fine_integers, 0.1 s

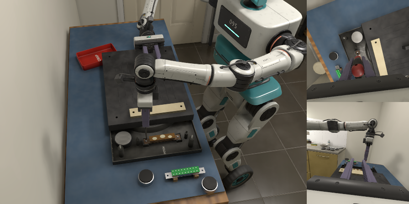R 490 -28 226, 27 96 -5, 96 -27 0, 32. L 623 176 169, 0 0 -100, -43 -90 0, 33. Base. Camera 901 807 1020, -30 -61 -74, -90 43 1
49036,-2755,22557,-14542,-11012,-13766,3204,62338,17629,16854,-30650,6876,37,3269,0,0,0

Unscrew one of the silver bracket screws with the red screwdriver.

49038,-2736,22569,-14521,-11007,-13776,3204,62380,17718,16854,-27820,14572,34,1848,-1,-6,-1
